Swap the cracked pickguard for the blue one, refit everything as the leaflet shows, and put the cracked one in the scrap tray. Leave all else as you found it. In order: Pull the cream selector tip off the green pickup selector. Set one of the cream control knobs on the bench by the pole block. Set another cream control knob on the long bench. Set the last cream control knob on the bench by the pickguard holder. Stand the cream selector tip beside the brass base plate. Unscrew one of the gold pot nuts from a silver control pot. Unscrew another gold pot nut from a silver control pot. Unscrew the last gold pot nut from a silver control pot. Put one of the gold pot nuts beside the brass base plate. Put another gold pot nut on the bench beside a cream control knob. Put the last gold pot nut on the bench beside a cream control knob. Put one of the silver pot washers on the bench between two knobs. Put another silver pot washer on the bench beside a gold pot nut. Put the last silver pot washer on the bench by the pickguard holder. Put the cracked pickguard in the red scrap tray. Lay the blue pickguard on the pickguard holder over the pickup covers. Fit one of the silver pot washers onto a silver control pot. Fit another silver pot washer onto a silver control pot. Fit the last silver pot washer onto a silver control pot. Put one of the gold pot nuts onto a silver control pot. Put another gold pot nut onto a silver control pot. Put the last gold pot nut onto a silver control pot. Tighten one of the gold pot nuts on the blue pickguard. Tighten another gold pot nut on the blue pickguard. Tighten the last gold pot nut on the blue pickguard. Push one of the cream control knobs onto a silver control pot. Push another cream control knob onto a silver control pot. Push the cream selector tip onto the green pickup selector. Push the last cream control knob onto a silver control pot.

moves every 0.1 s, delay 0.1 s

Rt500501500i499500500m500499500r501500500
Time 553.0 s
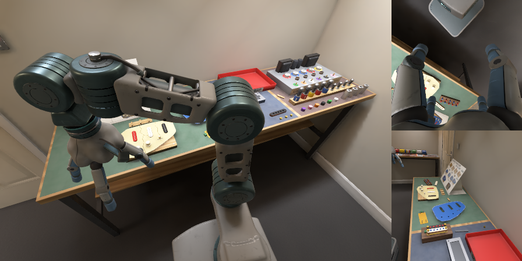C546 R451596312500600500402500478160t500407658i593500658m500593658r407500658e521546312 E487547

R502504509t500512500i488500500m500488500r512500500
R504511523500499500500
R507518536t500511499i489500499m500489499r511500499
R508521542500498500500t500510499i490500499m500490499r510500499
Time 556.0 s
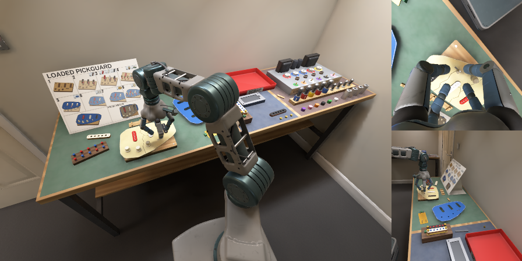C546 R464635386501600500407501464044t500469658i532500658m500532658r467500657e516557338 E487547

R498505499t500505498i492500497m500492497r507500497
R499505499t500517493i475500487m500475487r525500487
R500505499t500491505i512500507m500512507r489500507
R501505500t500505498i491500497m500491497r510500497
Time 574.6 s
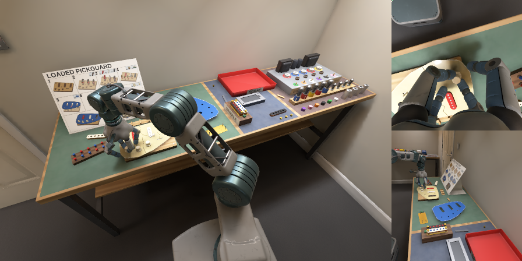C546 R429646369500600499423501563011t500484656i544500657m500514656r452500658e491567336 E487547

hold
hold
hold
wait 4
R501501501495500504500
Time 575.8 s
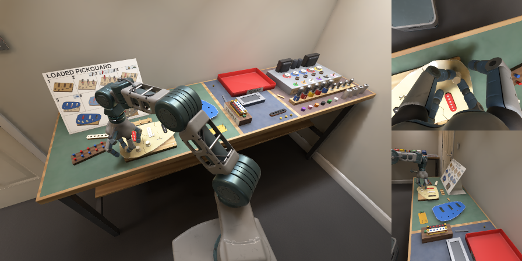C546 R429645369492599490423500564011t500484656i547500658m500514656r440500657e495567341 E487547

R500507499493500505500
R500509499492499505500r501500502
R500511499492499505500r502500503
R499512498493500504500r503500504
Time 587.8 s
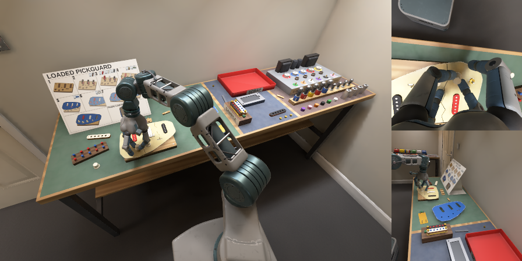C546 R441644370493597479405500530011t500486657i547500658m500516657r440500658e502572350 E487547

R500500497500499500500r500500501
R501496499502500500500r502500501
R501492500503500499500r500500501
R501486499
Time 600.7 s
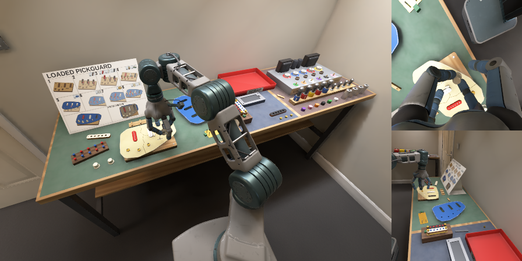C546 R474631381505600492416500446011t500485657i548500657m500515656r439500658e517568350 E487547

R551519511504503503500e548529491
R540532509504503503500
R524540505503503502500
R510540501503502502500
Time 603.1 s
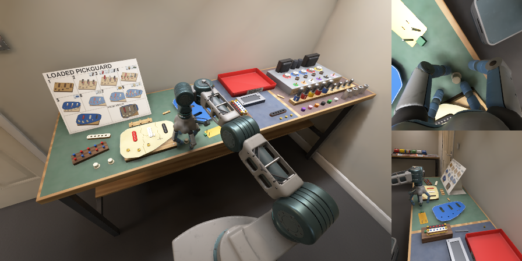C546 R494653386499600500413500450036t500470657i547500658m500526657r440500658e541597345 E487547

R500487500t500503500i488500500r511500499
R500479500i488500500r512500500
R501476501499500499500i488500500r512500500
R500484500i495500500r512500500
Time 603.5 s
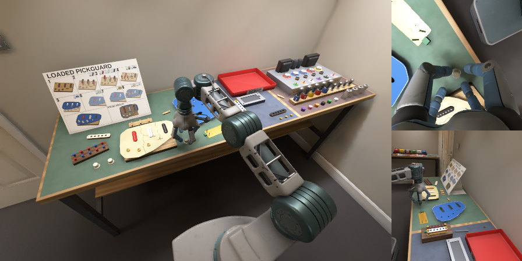C546 R494645386500600500413500450034t500473657i532500658m500527658r453500658e541589345 E487547

R500494500i495500500r512500500
Ri497500500r512500500
Rr512500500
Rt500499500i501500500r506500500
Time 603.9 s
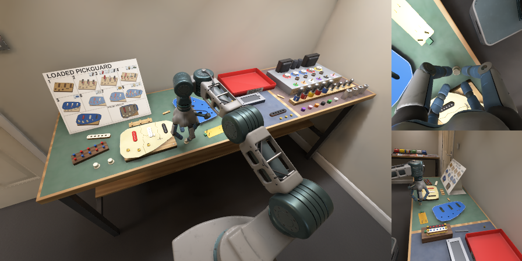C546 R494643386500600499413500450034t500473657i527500658m500527658r467500658e541587345 E487547

Rt500490503i515500504m500509503r489500504
Rt500474506i548500504m500527506r454500504
Rt500454505i576500493m500547505r425500493
Rt500449499i578500480m500550500r423500480
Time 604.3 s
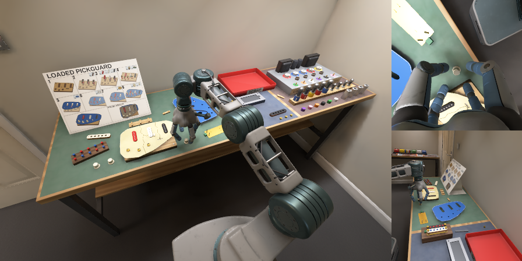C546 R494643386500600499413500450082t500448663i567500663m500549663r433500663e541587345 E487547

Rt500465496i555500477m500544494r445500477
Rt500477494
Ri513500490r487500490
Rm500506498
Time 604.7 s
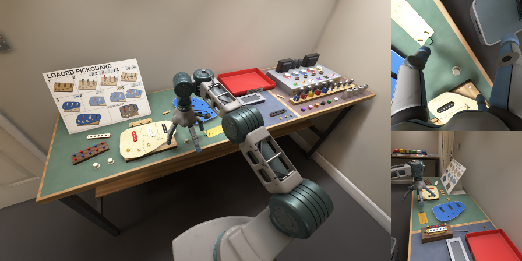C546 R494643386500600499413500450160t500409658i621500641m500591658r379500641e541587345 E487547

R500498500t500504499m500496499
R500488500500496501500t500512500m500489500
R498477500500490501500t500512500m500488500
R492469501500484501500t500511500m500489500
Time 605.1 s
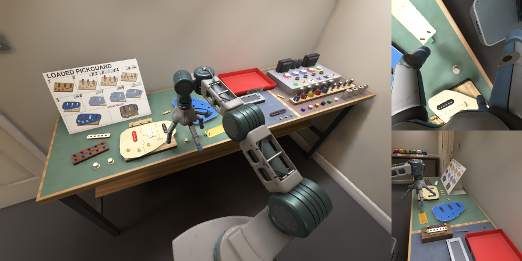C546 R494638386499600499417499445146t500418658i624500638m500583658r376500638e541582345 E487547

R483469503500481502500t500511500m500489500
R471477504500478502500t500511500m500489500
R463487504500475502500t500511500m500489500
R459495505501474503500t500511500m500489500
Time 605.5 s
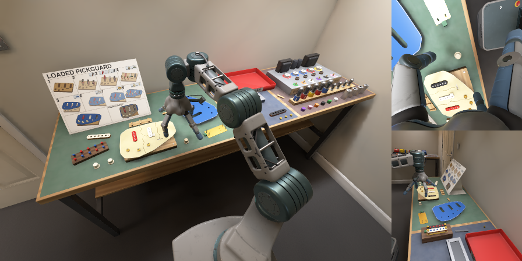C546 R483628388497600498440497420121t500431658i624500638m500571658r376500638e532571349 E487547

R459499505501475503500t500511500m500489500
R459501505502475503500t500511500m500489500
R459505505502474503500t500512500m500489500
R462512505502475503500t500512500m500489500e473513508
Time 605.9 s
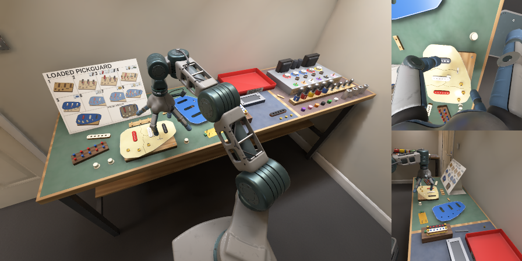C546 R465629390493600498475496403095t500445658i624500638m500558658r376500638e519573354 E487547

R466519504502477503500t500512494m500488499
R478527502502480503500t500512483m500488493
R491532501502484503500t500512477m500488485
R499528501502489502500t500512476m500488478e505531502
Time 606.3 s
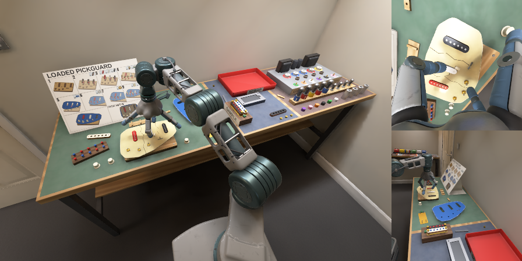C546 R455640391490599497506498400064t500461643i624500638m500544652r376500638e512584358 E487547

R500521500501493501500t500511485m500487476e505522499
R500514499t500510492m500489482e501516502
R500510500t500508498m500490490e501511501
R500505500m500491496e500507501
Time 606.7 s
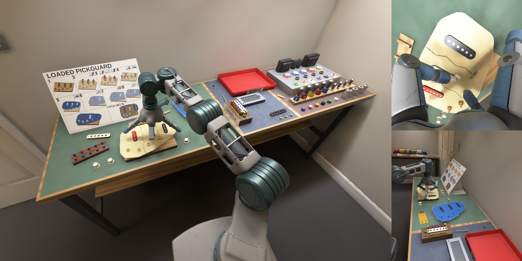C546 R455647391490599497512499401037t500474628i624500638m500530629r376500638e513592358 E487547

Rt500505498i499500501m500498496e500503500
Rt500509494i496500504m500490491r503500502
R501500500t500502498i499500501m500496497r501500500
Rt500504497i498500502m500490495r503500503
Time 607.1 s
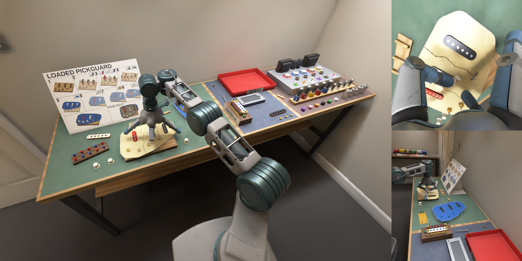C546 R455648391490599498512499401021t500482624i622500640m500521623r378500640e513592358 E487547

Rt500495503i502500498m500502505r498500498
Ri502500498
Rt500496503
Rm500502502
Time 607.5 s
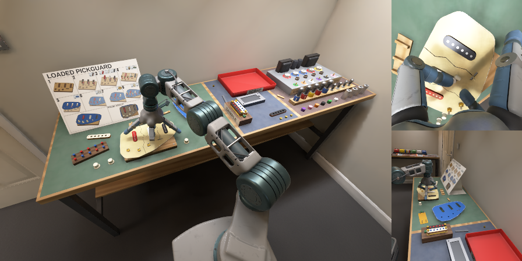C546 R455648391490599497512499401027t500477627i623500639m500523627r376500638e513592358 E487547

hold
R500501500
R499505501501501501500
R499510501
R500513501
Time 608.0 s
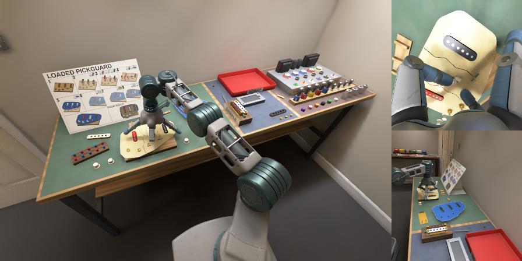C546 R455650392489599498511500401027t500477627i624500638m500523627r376500638e513596358 E487547

R499513500501501500500
R500510500
R500506500
R500503500
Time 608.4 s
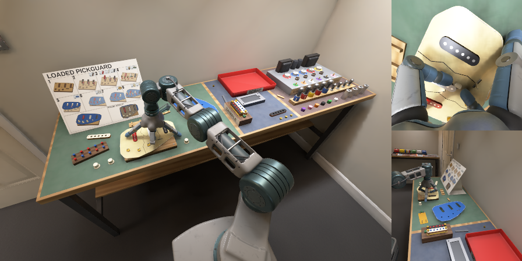C546 R454654392489599499510500401027t500477627i624500638m500523627r376500638e513601358 E487547

hold
hold
Rt500505500m500495500
hold
Rt500505500
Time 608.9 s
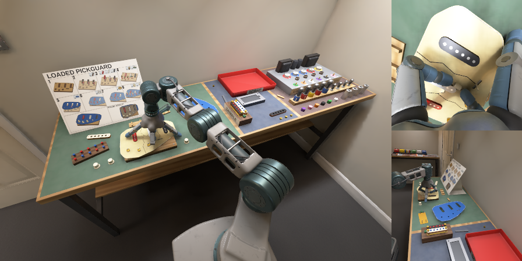C546 R454655392489599499510501401022t500479627i624500638m500521627r376500638e513601358 E487547

Rt500505500m500495500
Rt500505500m500495500
Rt500505500
Rt500500499m500500499
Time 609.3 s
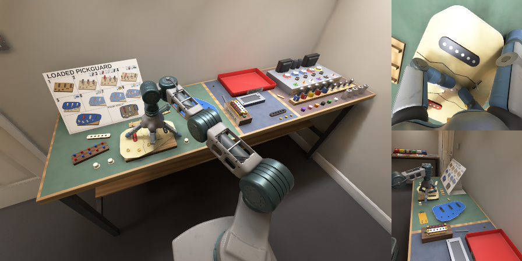C546 R454655392489599499510501401012t500485628i624500638m500516627r376500638e513601358 E487547

Rt500500498i497500502m500498497r503500503
Ri494500506r507500506
Rt500502499m500497498r507500506
Ri493500505r507500506
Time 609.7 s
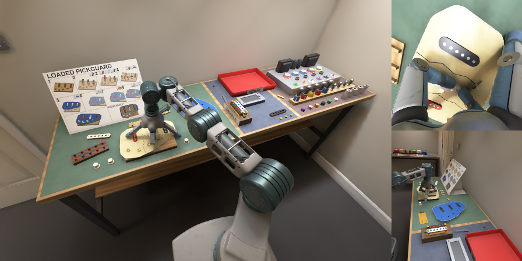C546 R454655392489599499510500401012t500485627i621500641m500516626r379500641e513601358 E487547

Ri493500505r507500505
Ri493500505r507500505
Ri493500505r507500505
Ri493500505r507500505e504497494
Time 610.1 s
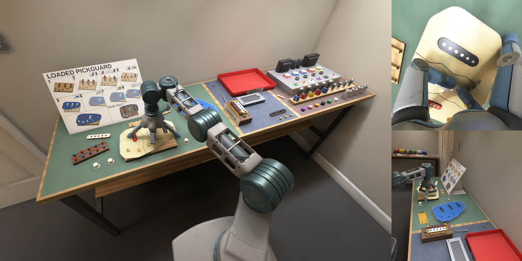C546 R454654392489599499510501401011t500485627i618500643m500515626r383500644e513601358 E487547

Rr507500505e507495489
Re507494487
Ri493500505m500498499r507500505e505495488
Re503493489
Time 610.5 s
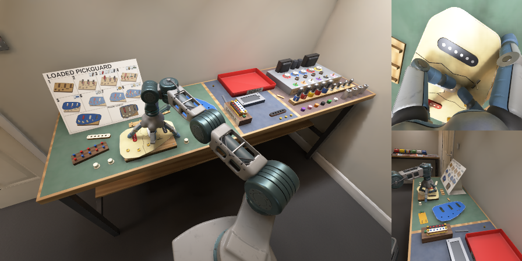C546 R454654392488599499510500401011t500485627i617500644m500515626r385500645e516598353 E487547

Re502491489
Re502488490
Re500485491
Rt500501499i493500505m500499500r507500505e499478490
